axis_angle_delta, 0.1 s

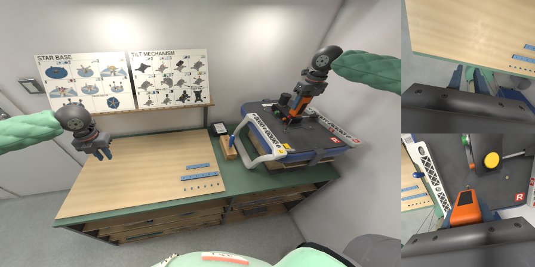R 654 -542 1183, 0 -1 -100, 7 -100 1, 42. L 535 370 1060, 0 0 -100, 6 -100 0, 26. Base. Head -6 43. Camera 141 -8 1533, 72 -7 -69, -10 -100 0

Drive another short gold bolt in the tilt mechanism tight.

right position: 0.0 0.0 -0.4; rotation: 0.99 0.15 -0.07 0.5; gripper: 3.2
left position: 0.0 0.0 0.0
base: 0.0 0.0 0.0
